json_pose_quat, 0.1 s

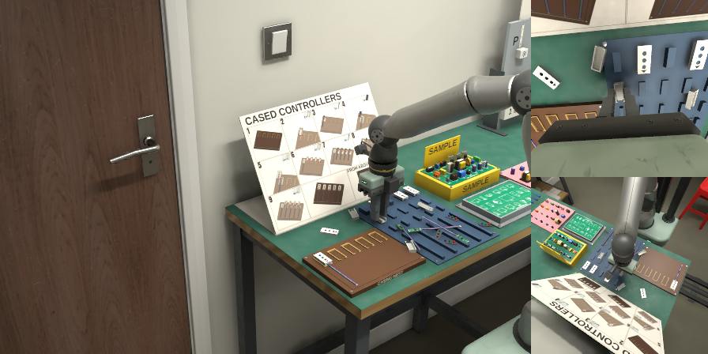R 488 99 23, 1 0 -100, 1 -100 0, 16. Camera -548 1130 857, 74 -50 -45, -56 -83 -2
{"arm": {"position": [0.488, 0.099, 0.023], "rotation": [0.001, 1.000, 0.006, 0.003], "gripper": 0.016}}

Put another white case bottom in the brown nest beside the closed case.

{"arm": {"position": [0.488, 0.099, 0.029], "gripper": 0.013}}
